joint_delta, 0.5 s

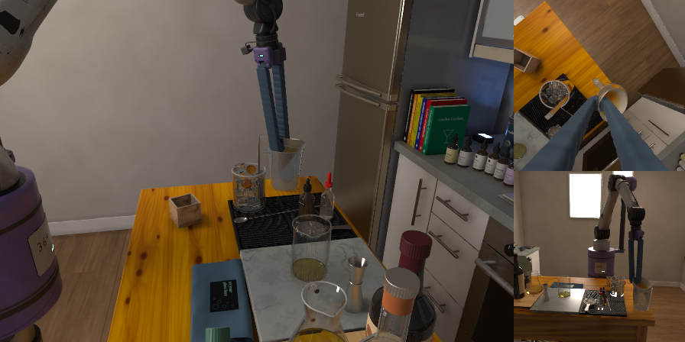R joints -18 37 90 -1 44 65, 806 245 1112, 15 4 -99, 72 68 13, 3. Torso joints 300. Camera 531 -898 1530, 16 90 -40, 98 -17 0

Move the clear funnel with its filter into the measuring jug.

R513503503539493462497
